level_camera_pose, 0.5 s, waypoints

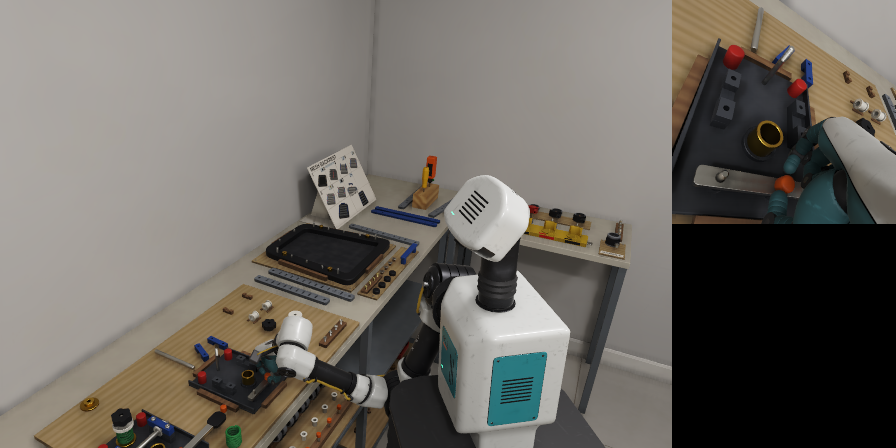R -160 935 1060, 0 100 0, -66 0 75, 11, tips 19 29 106, 17 64 109, 6 45 64, -10 43 57, -22 41 51. Base. Camera 1773, 1 42 91, 100 -2 0
R460734515500600500434500575011t500500500i500500500m500500500r500500500l500500500 B500500500

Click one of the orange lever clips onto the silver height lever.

R460731515500600500434500575012t498499501i500502499m500498510r500498507l502498507
